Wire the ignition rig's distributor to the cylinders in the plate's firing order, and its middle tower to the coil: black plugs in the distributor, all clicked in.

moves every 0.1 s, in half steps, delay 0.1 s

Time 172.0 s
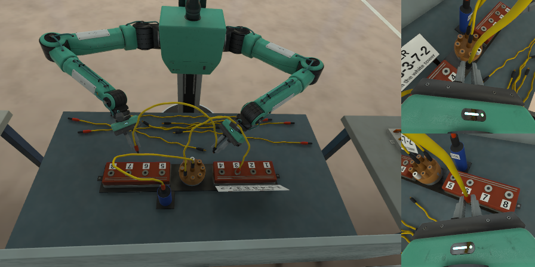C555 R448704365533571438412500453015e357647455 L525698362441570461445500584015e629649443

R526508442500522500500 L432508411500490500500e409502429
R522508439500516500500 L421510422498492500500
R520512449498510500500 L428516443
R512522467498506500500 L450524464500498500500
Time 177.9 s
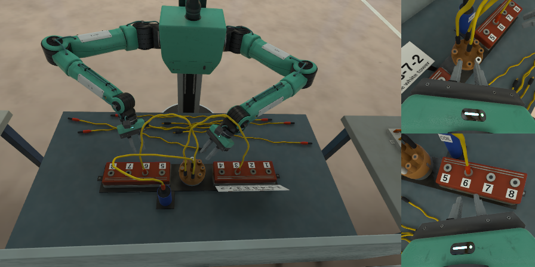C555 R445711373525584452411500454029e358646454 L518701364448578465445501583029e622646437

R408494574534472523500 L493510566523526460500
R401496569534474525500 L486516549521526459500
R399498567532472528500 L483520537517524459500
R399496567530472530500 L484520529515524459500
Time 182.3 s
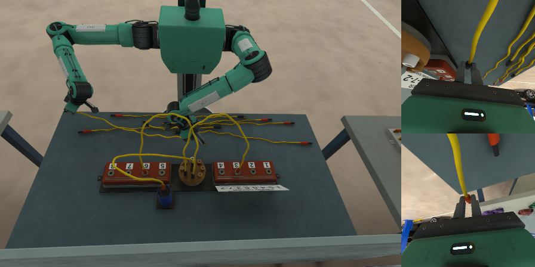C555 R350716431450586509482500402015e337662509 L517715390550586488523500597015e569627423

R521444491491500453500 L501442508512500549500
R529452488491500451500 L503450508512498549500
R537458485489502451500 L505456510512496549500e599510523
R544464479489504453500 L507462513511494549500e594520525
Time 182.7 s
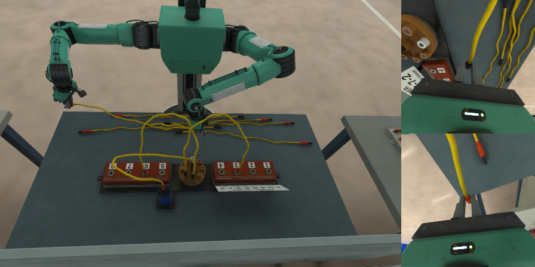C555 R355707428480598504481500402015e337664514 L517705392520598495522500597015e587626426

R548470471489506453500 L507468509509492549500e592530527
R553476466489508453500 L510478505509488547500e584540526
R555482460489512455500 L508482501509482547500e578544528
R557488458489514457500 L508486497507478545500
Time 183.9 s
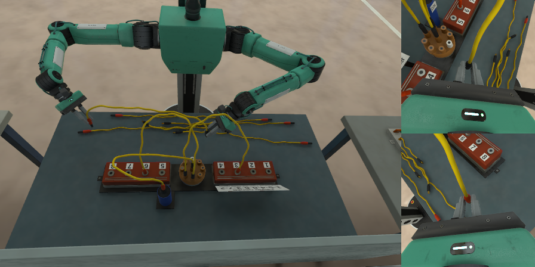C555 R391700397556575464445500416015e337661508 L521698386436574477466500594015e633648448

R561504430494534496500 L526498470498452506500
R557506430496534500500 L526498468500452502500e494474500
R551508429498534500500 L521498463500450500500e487480489
R545506431500534500500 L515498461500448500500e479494478
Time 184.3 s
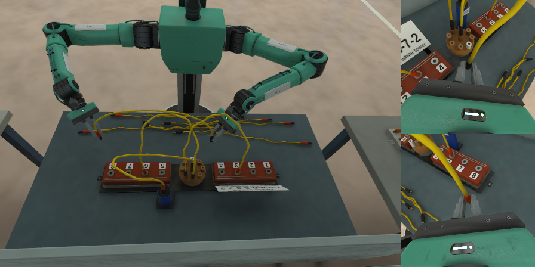C555 R404702381547571448426501433015e339656496 L526698379447570453434500575015e636644451

R539506433500534502500 L505498454500448502500e466500465
R535506432498534502500 L496500446500450502500e453502455
R531508430498532502500 L479504432500454500500e430504439
R530510424500528500500 L462508419500460500500e415506432
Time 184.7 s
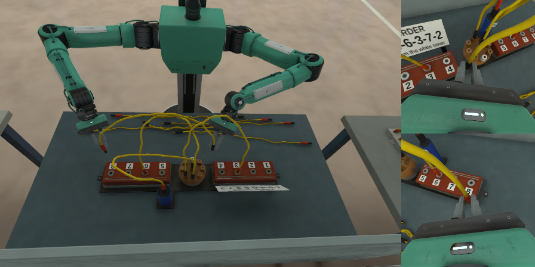C555 R412704366532571438411500454015e344650480 L527698367468570436411500545015e628643444

R527510428500518500500 L450510412500472500500e405508433
R525512438498510500500 L448514416500484500500e414512446
R517518459498506500500 L462520439500492502500e435518461
R512522477 L479524464500496502500
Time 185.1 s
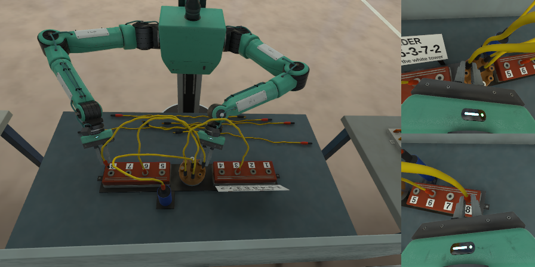C555 R417707350525571435406501465015e352646463 L516701348480570432404500528015e609644430

R507512492500502502500 L493516485
hold
L502498504500500500500
R502498502
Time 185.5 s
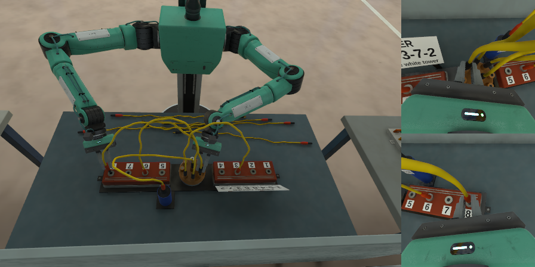C555 R418710348523572434406500467015e354646459 L514704345481570431404500527015e604647427

hold
R502500502 L502500502
R502504504 L504504502
R502510504 L506510502
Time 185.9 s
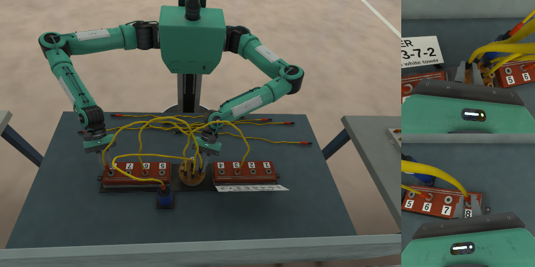C555 R418711348523572434406500467015e354646459 L514705345481570431404500527015e604647427

R504512502 L504512502
R502512502 L502512502
R502514502e507498490 L502512502
R502516502 L502512502
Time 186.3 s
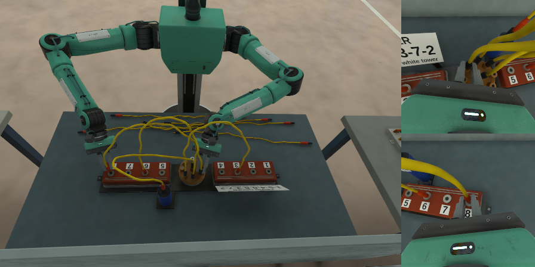C555 R418714348524571434406500467015e354648459 L514707345481570431404500527015e604649427

R502512504500500500500
hold
hold
hold
R500512502 L502514502
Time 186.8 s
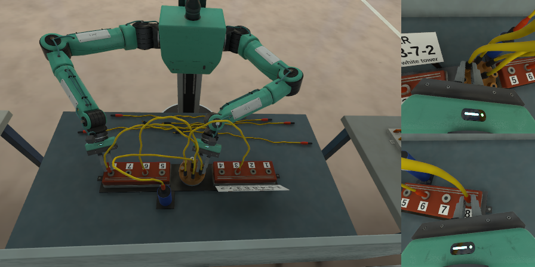C555 R418715348524571433406500467015e355648458 L515708345481569431404500527015e605650427

R500522502504500502500 L502522502504500498500
R500528502506500502500 L502526504506500498500
R500530504 L502528504508500499500
R500532504508500503500 L502534504
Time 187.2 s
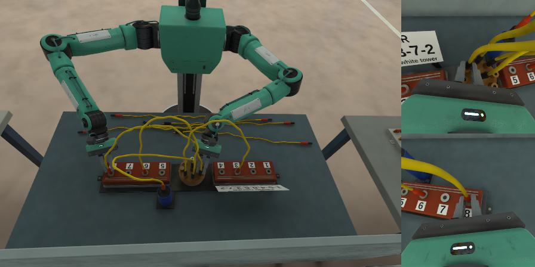C555 R418717348524571434406500466015e355648457 L515709345481569431404500527015e604650427

R500540504 L502538504510500497500
R500544504512500503500 L502542504512500497500
R500546504 L502540504
R500538504 L502540504
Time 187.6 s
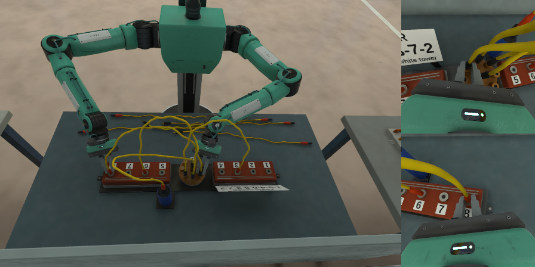C555 R418720348524572434406500466015e356649456 L514710345481570431404500527015e604652426

R500534506510500503500
hold
hold
R500522504506500502500 L502524504508500499500e494498498
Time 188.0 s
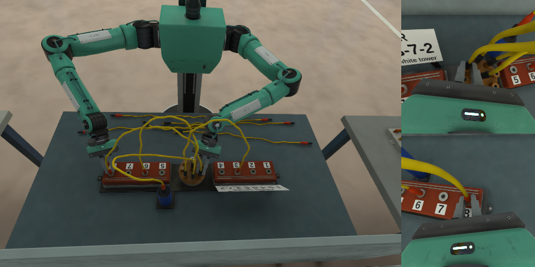C555 R418720348524571434406500466015e356650456 L514710345481570431404500527015e604652426

R500510504502500500500 L502510504504500498500
R500502504502500500500 L502502504502500500500
R500494504 L502494504
R502492504500500500500
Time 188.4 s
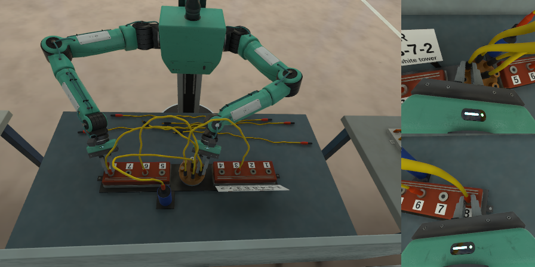C555 R418720348524571434406500466015e355650457 L514710345481570431404500527015e604651427

hold
hold
hold
R502496504
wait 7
R502496504500500500510 L502492504498500500510
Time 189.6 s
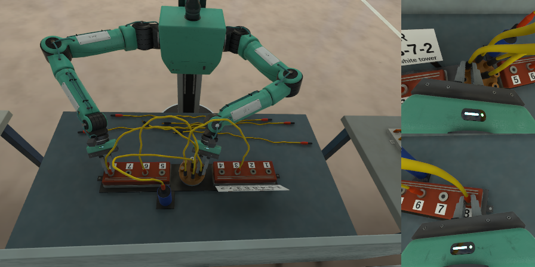C555 R418720348524571434406501466015e355650458 L514710345481570432404500527015e604650427

R502496504500500500508 L502494504498500500508
hold
R497492514 L507494519502500500500
R490482531 L513482543502500500504
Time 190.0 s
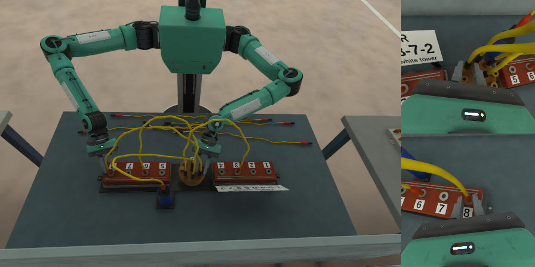C555 R418719349524571434406501466023e355650458 L514709345481570431404500527025e604650427

R486470559506498504500 L517470575508506499500
R482464583516494507506 L517468603517514493500e542458529
R489468591525490510500 L524472616525522490500
R502476590533486514500e490476525 L538480617533528486500
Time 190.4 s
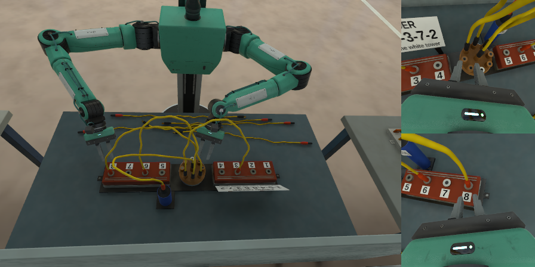C555 R414713363523577441407500464029e349648467 L518703363479576439406501534029e612644431

R516484583537484517500e506470498 L556492606537530483500
R531488574539484519500 L571500597537532481500
R539492569539484521500 L582504592536532479500
R541494565539484521500 L588506587534532476500
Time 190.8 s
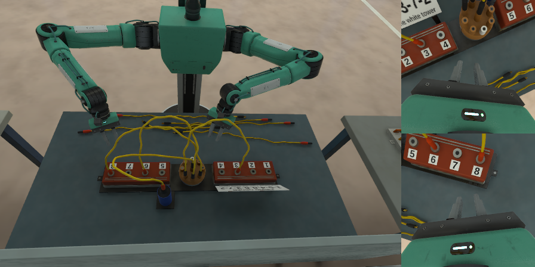C555 R419710382516594470413499451029e350641468 L533702389480593470418501557029e627637444

R544496563537484521500 L592510583534532472500e541494539
R548498562536486523500 L594510581532532470500e532492534
R548498562536484525500 L597510579530532468500e528494532
R548496560534484527500 L599512579528532468500e524496530
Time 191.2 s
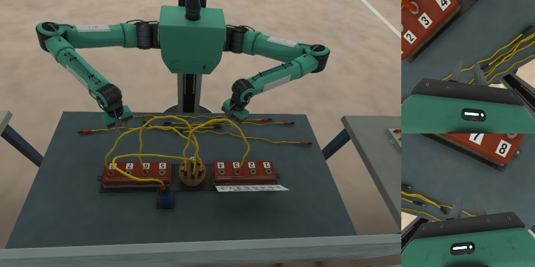C555 R428709393504600494418500443029e356636460 L550703404494600493432501573029e634636451

R546498557532486526500 L595512579527532466500e524498528
R546500559532484526500 L595510579525532464500e520498526
R544506557532484526500 L591514575523532464500e518498523
R542512555532486528500 L589518575519532461500e513500519
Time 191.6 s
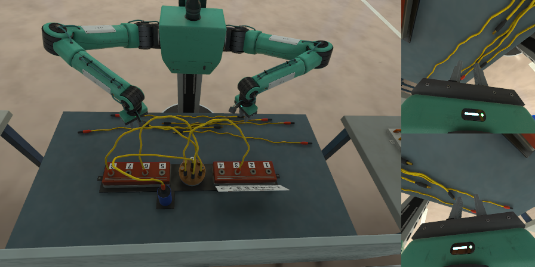C555 R438709406483597518426499433029e370629446 L571706421519598510451500587029e640636458

R540520551530486528500 L585528570517532459500e511504513
R539530549528484530500 L581538566515532459500e504508504
R535544543526484530500 L572548559513530459500e501518492
R529556536524486528500 L562560553509530461500e491526479
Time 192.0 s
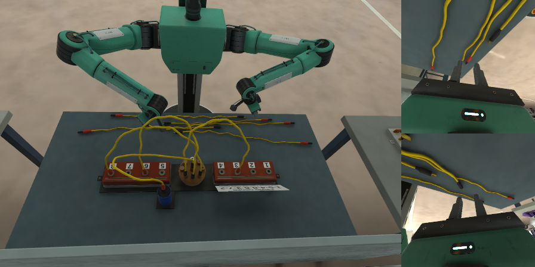C555 R447715417459584535435499424029e389628432 L589713436550586513474501597029e643637462

R522554528519490521500 L547560541506526466500
R513544519513492517500 L532550530504520474500
R505526510507496509500 L517530517503512484500
R502510506 L503510508
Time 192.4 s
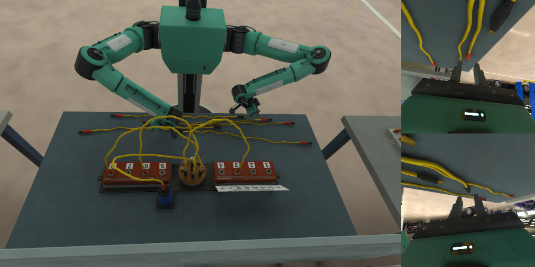C555 R451726422443571542441500420029e407636421 L599725443570571506492500600029e641643457

R498502504500500500500 L498500504
hold
hold
hold
hold
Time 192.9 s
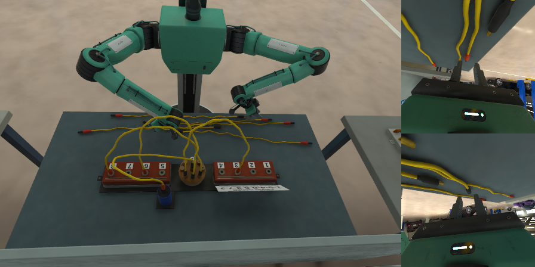C555 R451727422443571542441500419029e407637421 L599726444570571506492499600029e641643457

R498498500 L496498502
hold
R496500502
R498500502
hold
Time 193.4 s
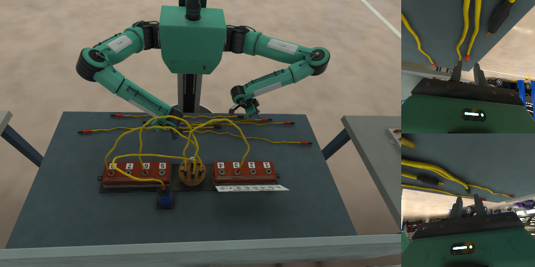C555 R451727422443571542441500420029e407637421 L599726444570571506492499600029e640643456

R496500504 L504500502
R481506515500498500500e492498503 L520506503
R464514527500496500500e481502507 L538514507498502498500
R455524535500496500500e467508510 L552524508
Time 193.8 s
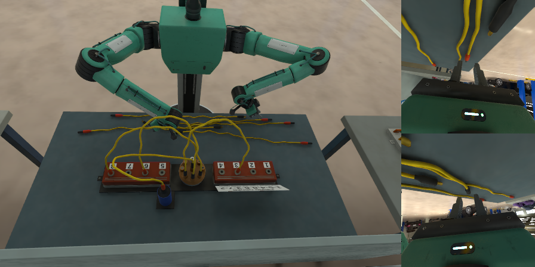C555 R448728424443571541442500419029e404636422 L602727444570571506492500600029e643644460

R455532535500496500500e469516508 L552532508500502500500
R470534522e486522501 L532534506500502500500
R485532509e500520496 L512530503
R494522502 L502520500
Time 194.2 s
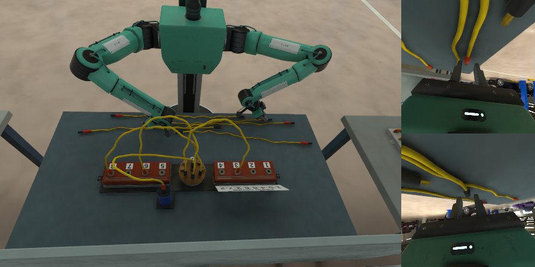C555 R441734430442571540443500418029e400639423 L610733445571571505494500600029e648647466

R498510502 L498508502
R500502502 L498502504
hold
hold
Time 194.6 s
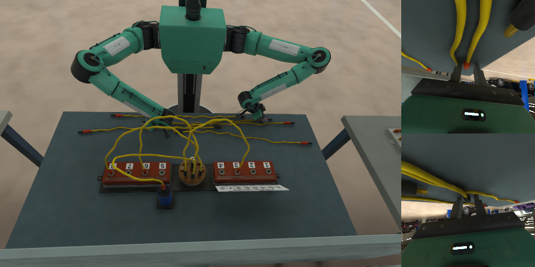C555 R441737430442570540443500418028e400641422 L611736445571570504494500600028e647649465

R500500502500500500472 L498502502500500502472
hold
hold
hold
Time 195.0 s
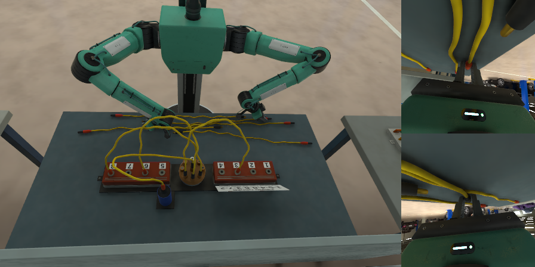C555 R441737430441570540444500417015e401641422 L611736446571571505494500600015e647649465

hold
hold
R498472500496500496500 L500474498498502504500
R498442500495500492500 L500444498497502510500
R500414506489500483500 L500416504498500522500
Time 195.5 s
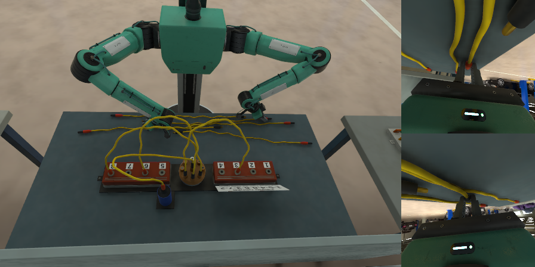C555 R441735429442571540443500418015e399639423 L611734445570571504494500600015e648648467

R499402508482500475500e432436557 L500406504498498532500
R500410506476500466500e419444570 L496412502497500540500
R500428504475500462500 L492428499497500546500e536536615
R502444502475500462500 L488444493497500548500
